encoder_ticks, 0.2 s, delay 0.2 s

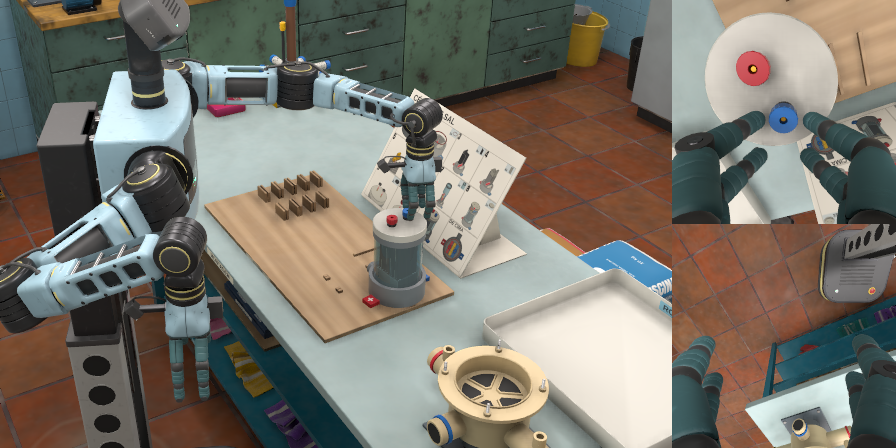R joints 109 147 -81 137 -87 115 79, 132 -491 318, 0 0 -100, 0 100 0, 112, tips 19 -66 131, 19 66 131, -19 66 131, -19 -66 131. L joints 85 12 -86 52 -95 89 133, 594 86 227, -1 -1 -100, -5 100 -1, 31, tips 18 24 131, 19 -24 131, -19 -23 131, -19 23 131. Torso joints 827. Base. Camera 248 -1570 1248, 8 84 -53, 100 -10 0
3285,3721,1130,3602,1062,3354,2946,112,19,-66,131,19,66,131,-19,66,131,-19,-66,131,3018,2181,1067,2639,968,3063,3560,31,18,24,131,19,-24,131,-19,-23,131,-19,23,131,827,0,0,2048

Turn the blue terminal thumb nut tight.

3285,3721,1130,3601,1061,3354,2946,112,19,-66,131,19,66,131,-19,66,131,-19,-66,131,3014,2208,1073,2674,962,3066,3914,31,18,24,131,19,-23,131,-19,-23,131,-19,23,131,827,0,0,2048
